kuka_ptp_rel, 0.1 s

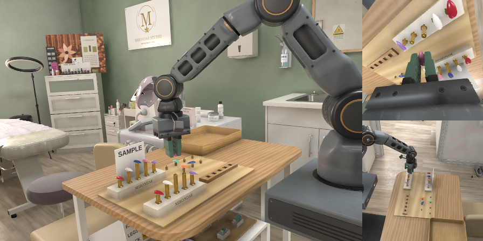R joints -30 27 103 0 51 -130, 454 226 150, 0 0 -100, 34 94 -1, 12. Torso joints 518. Base. Camera -126 741 391, 71 -68 -19, -70 -71 -5

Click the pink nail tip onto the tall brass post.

PTP_REL {A1 0.34, A2 -0.66, A3 1.76, A4 0.16, A5 -0.97, A6 -6.85}
GRIP(0.0)
